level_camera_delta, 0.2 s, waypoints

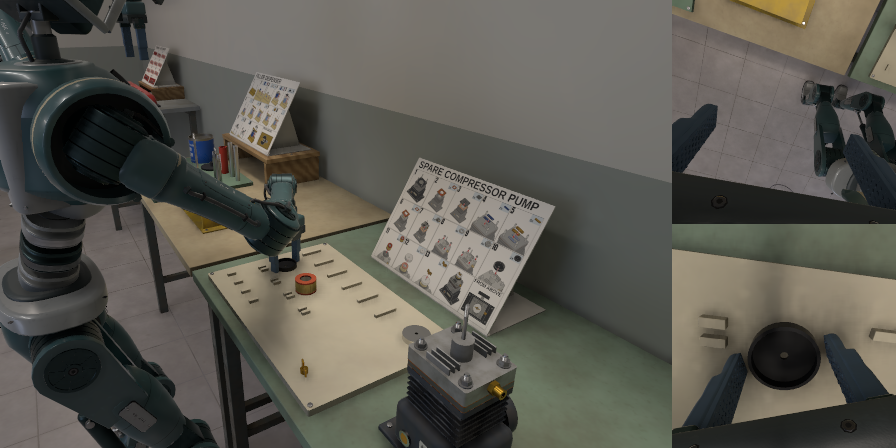R -131 592 1104, 0 100 -1, 62 1 79, 68. L -516 93 1309, 0 100 0, 60 0 -80, 110. Base. Camera 605, 0 40 92, 100 0 0

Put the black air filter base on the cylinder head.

R500500500500500500497 L500500500 B500500500
